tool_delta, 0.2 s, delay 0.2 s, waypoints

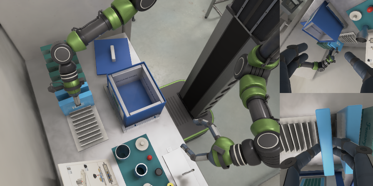R -199 854 394, -6 100 -3, -43 0 90, 18, tips 0 -18 145, 12 18 146, -12 18 146. L 237 700 202, -58 56 59, -47 36 -80, 74, tips 0 46 146, 12 -45 147, -12 -45 147. Base. Camera 1823, 8 89 45, 100 -9 0

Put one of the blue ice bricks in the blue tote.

R493494427500499500485t500518492i500484494m500485494 L500499499t500500500i500500500m500500500 B500500500
